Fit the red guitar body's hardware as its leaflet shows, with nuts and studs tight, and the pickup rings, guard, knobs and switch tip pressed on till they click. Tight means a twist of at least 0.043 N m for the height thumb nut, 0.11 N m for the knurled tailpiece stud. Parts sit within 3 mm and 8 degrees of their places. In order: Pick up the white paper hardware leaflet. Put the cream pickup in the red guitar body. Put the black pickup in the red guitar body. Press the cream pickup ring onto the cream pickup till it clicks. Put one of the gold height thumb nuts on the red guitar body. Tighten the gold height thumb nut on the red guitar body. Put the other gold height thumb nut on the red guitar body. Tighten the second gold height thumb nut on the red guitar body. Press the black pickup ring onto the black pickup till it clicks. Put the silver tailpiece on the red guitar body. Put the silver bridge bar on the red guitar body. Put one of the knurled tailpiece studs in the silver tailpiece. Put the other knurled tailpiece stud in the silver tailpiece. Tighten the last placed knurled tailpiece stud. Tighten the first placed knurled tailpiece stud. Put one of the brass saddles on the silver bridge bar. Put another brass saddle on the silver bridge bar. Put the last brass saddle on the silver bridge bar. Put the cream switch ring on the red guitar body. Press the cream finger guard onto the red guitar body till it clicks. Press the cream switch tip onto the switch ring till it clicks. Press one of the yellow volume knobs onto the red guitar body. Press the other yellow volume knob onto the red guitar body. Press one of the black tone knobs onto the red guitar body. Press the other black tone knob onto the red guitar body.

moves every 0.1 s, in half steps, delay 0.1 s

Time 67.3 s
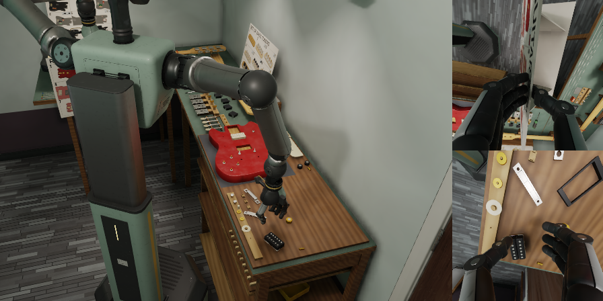C536 R545758507502600502578497562050t500465645i523533647m500533647r477533647e522617483 L350681691497600506457493590000t500509644i523494646m500494646r477494646e300601637

R510538439
R506530472
R501510490
R499500498
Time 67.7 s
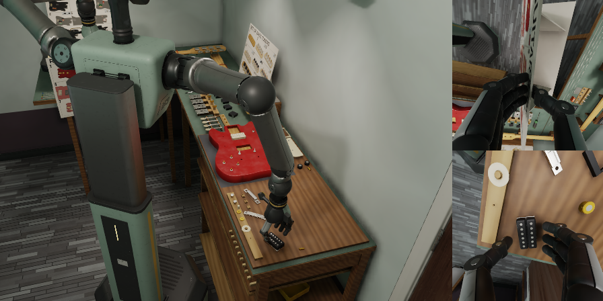C536 R547764491502600502578497562050t500465645i523533647m500533647r477533647e521620481 L350681690497600506457493590000t500509644i523494646m500494646r477494646e300601637

hold
hold
R502502496
R505506492
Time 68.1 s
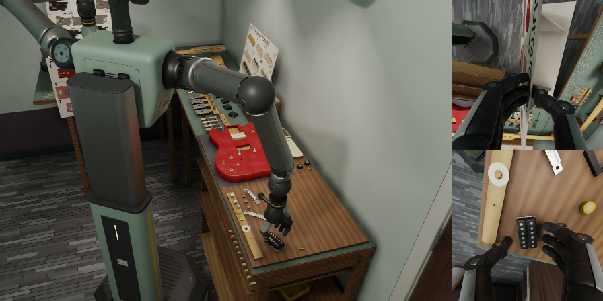C536 R547764491502600502578497562050t500465645i523533647m500533647r477533647e521620481 L350681691497600506457493590000t500509644i523494646m500494646r477494646e300601637

R503510493
R501514497
R500518500
R500522500
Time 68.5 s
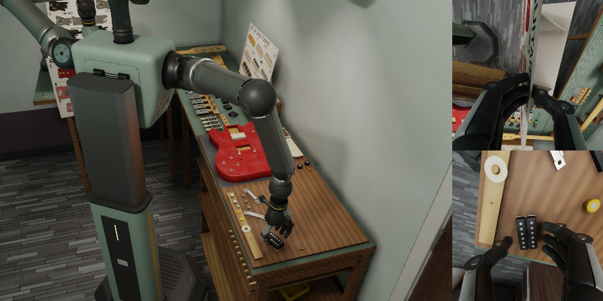C536 R548766490502600502578497562050t500465645i523533647m500533647r477533647e522622481 L350681691497600506457493590000t500509644i523494646m500494646r477494646e300601637

R499520498
R499514498
Re498510497
hold
